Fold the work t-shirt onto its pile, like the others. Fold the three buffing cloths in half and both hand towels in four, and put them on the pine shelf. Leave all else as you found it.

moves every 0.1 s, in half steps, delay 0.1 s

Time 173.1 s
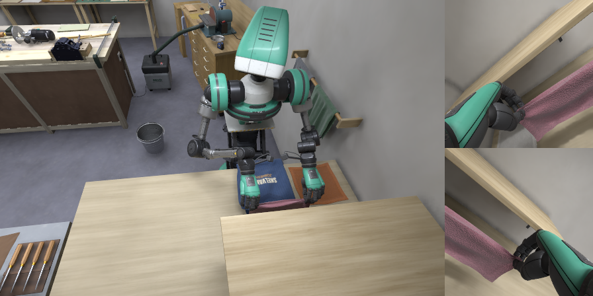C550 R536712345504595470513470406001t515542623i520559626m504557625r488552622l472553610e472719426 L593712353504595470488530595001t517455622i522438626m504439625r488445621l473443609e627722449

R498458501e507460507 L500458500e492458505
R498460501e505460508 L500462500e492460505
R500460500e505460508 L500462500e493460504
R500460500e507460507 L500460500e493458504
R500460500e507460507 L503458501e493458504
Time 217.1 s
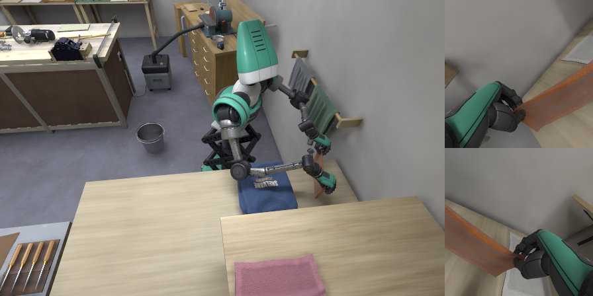C550 R633742386516599495596483477000t516546621i522561625m504560625r487556622l472558610e527735404 L645742440516599496404517523001t518456622i522439625m504441625r487445621l472443609e630717530

R459476515497520492500l500499500 L499474503497522492500
R458476516497520492500 L498476501497520492500t501479490
R461480514497518492500 L500480500497518492500
R471486510498514494500t503520490 L500486500498514494500
R481492508499508498500 L500492500499510496500
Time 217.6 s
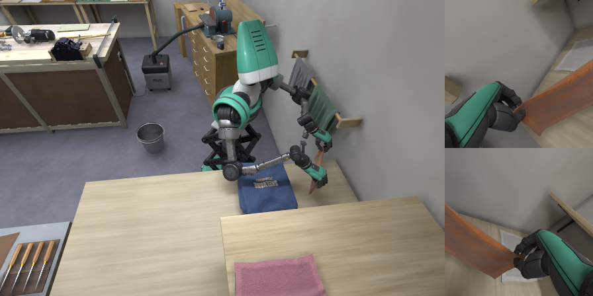C550 R623735389523597488588474460000t516546621i522561626m504560625r487555622l472557610e518739405 L645735439523597489412525540000t518455622i520439625m503441625r487446621l473444609e633714537

hold
hold
R500500500500500500500
hold
hold
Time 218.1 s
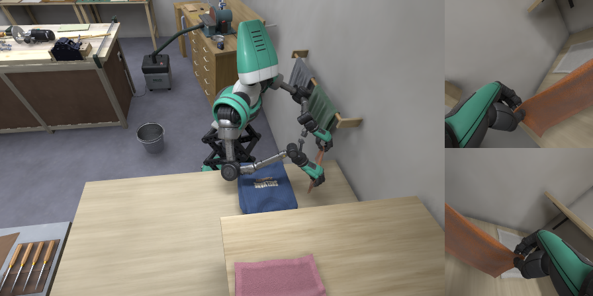C550 R620734390524596487586473456000t516546622i522561626m504560625r487555622l472557610e516740406 L646734439524596488414527544000t518455622i520439625m503441625r487446621l473444609e633714538

hold
hold
hold
hold
hold
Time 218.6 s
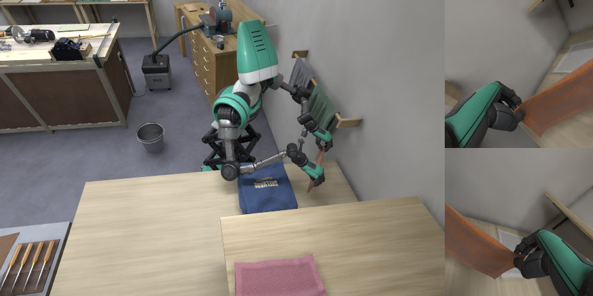C550 R620734390524596487586473456000t516546622i522561626m504560625r487555622l472557610e516740406 L646734439524596488414527544000t518455622i520439625m503441625r487446621l473444609e633714538

hold
hold
hold
hold
hold
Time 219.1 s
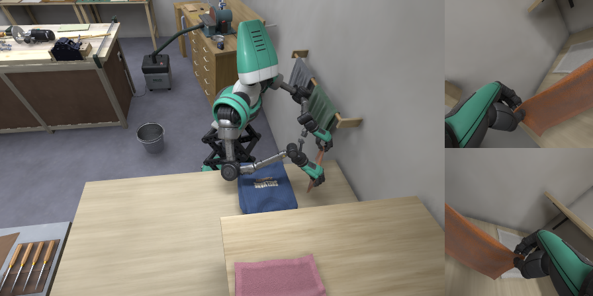C550 R620734390524596487586473456000t516546622i522561626m504560625r487555622l472557610e516740406 L645734439524596488414527544000t518455622i520439625m503441625r487446621l473444609e633714538

hold
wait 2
R500498500 L500498500
R500490500e500490500 L498490501e493504500
R500478500e498478501 L498476501e483504499
R497466499e496466505 L498466501e478494500
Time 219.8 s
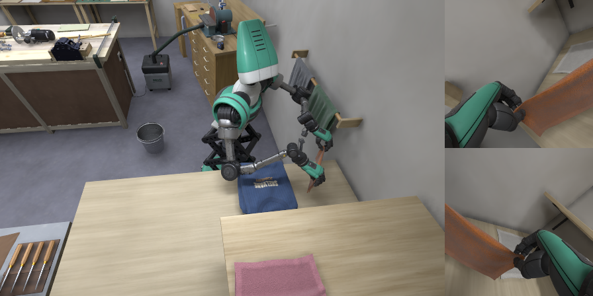C550 R621732390524596487586473456000t516546622i522561626m504560625r487555622l472557610e516739406 L645733439524596488414527544000t518455622i520439625m503441625r487446621l473444609e633714538

R496458501e497458507 L499460503499500498500e476484499
R498452501e499454506 L499452503e476478499
R500446500e503452505 L501446502e478474495
R500452500e501454504 L500452500e481472496
R499460498e496456505 L500458500e482470498
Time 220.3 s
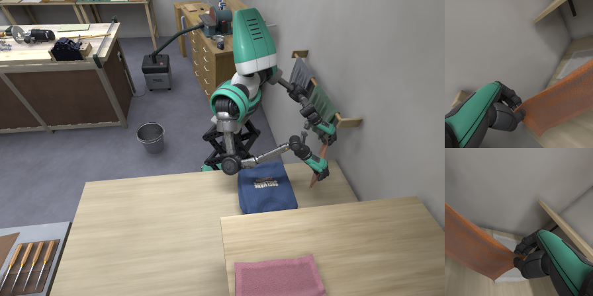C550 R620719390524596487586473457000t516546622i522561626m504560625r487555622l472557610e517728407 L645719439524596487415528544000t518455622i520439626m503441625r487446621l473444609e627709537

R499462498e496458505 L500460500e483468499
R500458500e499456506 L500458500e484468498
R500460500e496458505 L501462502e486468500
R500460500e496458505 L501460502e486468500
R500462500e496458505 L500462500e486468500
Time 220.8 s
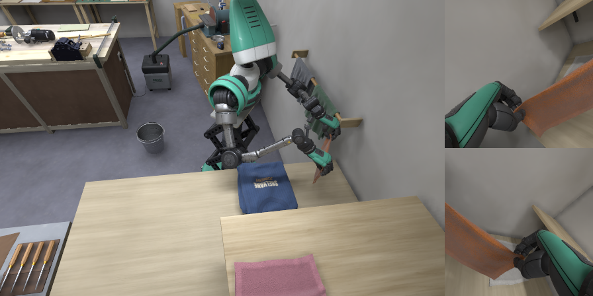C550 R620708390524596487586473457000t516546622i522561626m504560625r487555622l472557610e516716408 L645708439524596487415528544000t518455622i520439626m503441625r487446621l473444609e622701537

R500460500e496458505 L500462500e487466499
R500460500e498458504 L500460500e487466499
R500460500e498458504 L500458500e486468497
R500460500e498458504 L501460502e486468497
R500462500e498458504 L501462502e487468499
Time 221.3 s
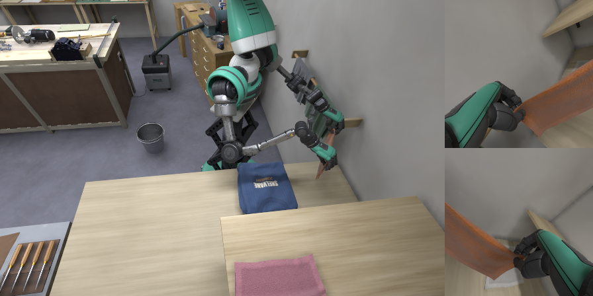C550 R620697390524596487586473457000t516546622i522561626m504560625r487555622l472557610e516704409 L645697439524596487415527544000t518455622i520439626m503441625r487446621l473444609e618692536

R500462500e498458504 L498462501e486468497
R499462498e498458504 L498462501e485470495
R499460498e498460504 L500462500e485470495
R500460500e501460504 L500462500e484472494
R500464500e498462504 L501464502e482474495
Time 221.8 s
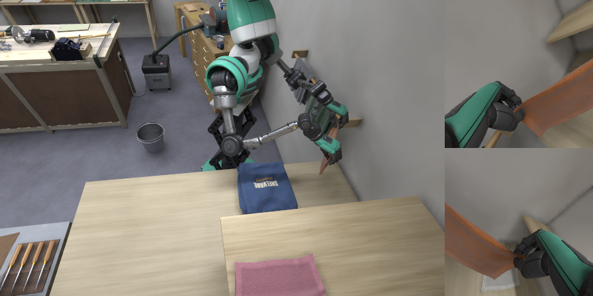C550 R620687390524596487586473457000t516546622i522561626m504560625r487555622l472557610e516692410 L645687439524596487414527544000t518455622i520439626m503441625r487446621l473444609e615683535

R500474500e494464506 L501472502e481478496
R500484500e496476505 L500484500501500502500e482490495
L500494500e484502494
hold
hold
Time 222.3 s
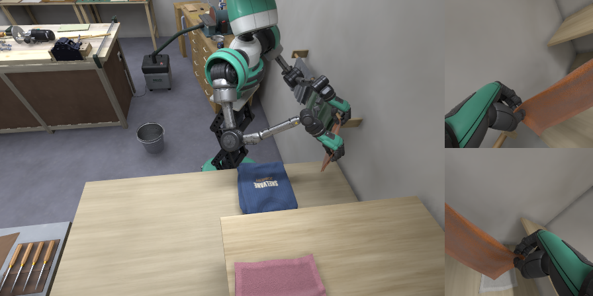C550 R620682390524596487586473457000t516546622i522561626m504560625r487555622l472557610e515685411 L645682439523596488414526544000t518455622i520439626m503441625r487446621l473444609e610679534

hold
hold
hold
R497496499
hold
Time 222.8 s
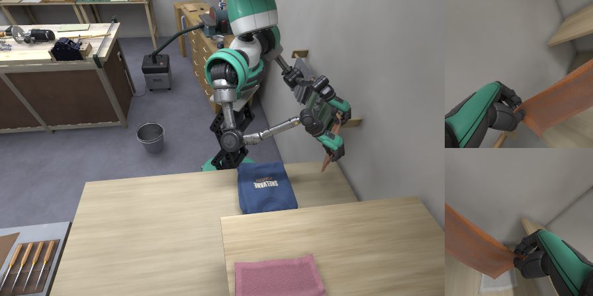C550 R620682390524596487586473457000t516546622i522561626m504560625r487555622l472557610e515685411 L645682439524596488414527544000t518455622i520439626m503441625r487446621l473444609e610680533

hold
hold
hold
R500498500
hold
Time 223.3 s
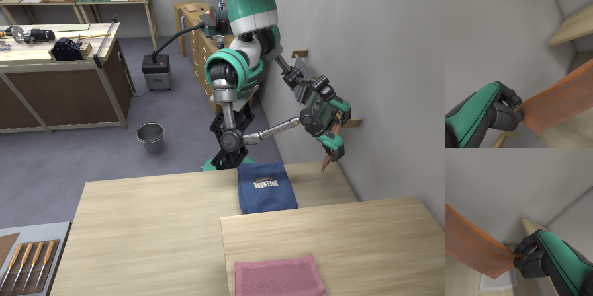C550 R620682390524596487586473457000t516546622i522561626m504560625r487555622l472557610e515685411 L645682439524596488414527544000t518455622i520439626m503441625r487446621l473444609e610680533

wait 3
B501500495
B504502486
L500498500 B507504475
B510505465
B513506456
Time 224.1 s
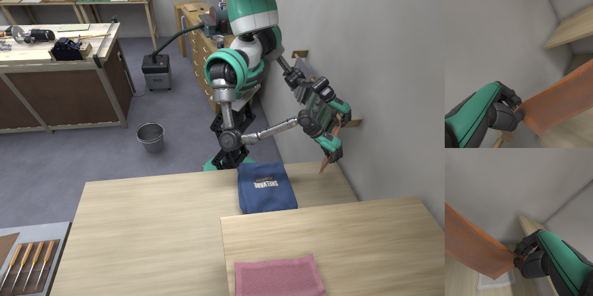C550 R617681386523596486584473453000t516546622i522561626m504560625r487555622l472557610e513685412 L644682434523596487416527548000t518455622i520439626m503441625r487446621l473444609e613680530

B516507447
B519508439
B521509432
B522510427
B523510423
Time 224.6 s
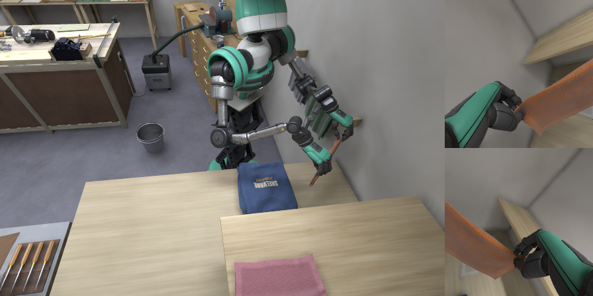C550 R599682369520596482572473436000t515546622i522560626m504560625r487555622l472557610e503685415 L636682410520596482428527564000t518455622i520439625m503442625r487446621l473444609e625680510

B523510421
B523510421
B524510422
B523510424
Li500517494m501507497 B521509428
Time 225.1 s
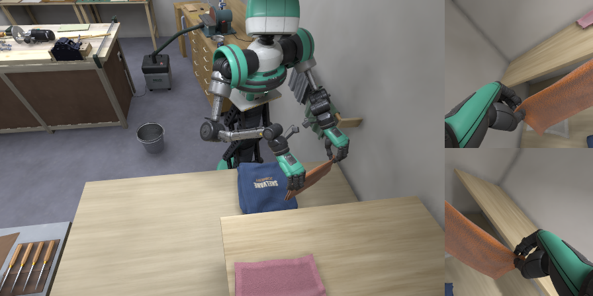C550 R569681352514596477551473418000t515546622i522560625m504561625r487555622l472557610e490685425 L616682381514596477450527582000t519455622i520439625m504442625r487446621l473444609e635680479

B520508434
B518508440
Lt499479490r500501500l500501500 B515507448
B513506458
B510505468
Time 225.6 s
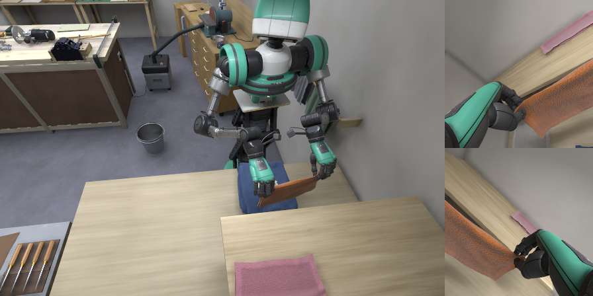C550 R541682344508596474530473408000t514546621i522560625m504561625r487555622l472557610e482685434 L594682361508596475471526592000t520455622i522439626m504443625r487446621l473444609e636679453

Li498518493m500507497 B506503477
Lt499479489 B503502488
hold
hold
hold
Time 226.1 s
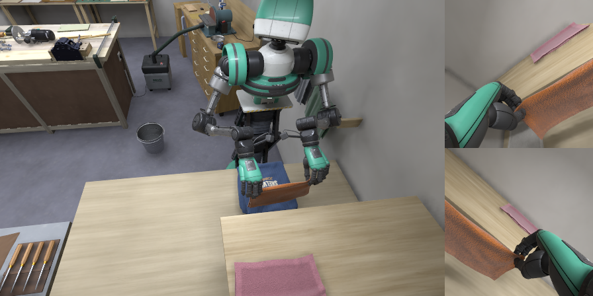C550 R533682344506596474523473406000t514546621i522560625m504561625r487555622l472557610e480685438 L586682357506596474478526594000t519454622i520438626m503443625r487447621l473445609e635679445

hold
hold
hold
hold
hold
